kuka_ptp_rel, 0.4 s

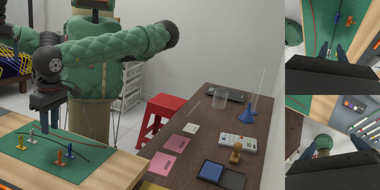R joints 147 68 -122 120 -62 99 -131, 572 -389 1069, 0 0 -100, 0 -100 0, 110. L joints 112 2 -108 67 117 -84 111, 863 -198 939, 0 0 -100, 78 -63 0, 30. Torso joints 447. Camera 1699 -147 1394, -90 24 -37, 22 97 10

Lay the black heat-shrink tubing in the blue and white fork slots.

R: PTP_REL {A1 -0.10, A2 -0.06, A3 -0.04, A4 -0.06, A5 -0.04, A6 -0.07, A7 -0.04}
L: PTP_REL {A1 3.26, A2 -0.93, A3 1.84, A4 -3.95, A5 2.40, A6 -4.73, A7 -1.99}
